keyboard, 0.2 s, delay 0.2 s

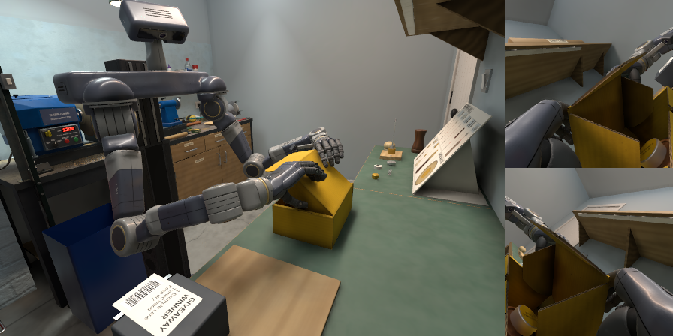R 123 258 570, 73 61 31, 43 -76 48, 55, tips 15 12 124, 20 82 125, 4 81 126, -12 83 122, -28 84 109. L 212 259 716, 5 61 -79, 24 76 60, 56, tips 15 -11 125, 21 -83 125, 4 -82 125, -13 -82 122, -28 -85 109. Base. Camera 388, -2 32 95, 100 6 0

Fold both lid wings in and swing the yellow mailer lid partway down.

R> x3 L> x4
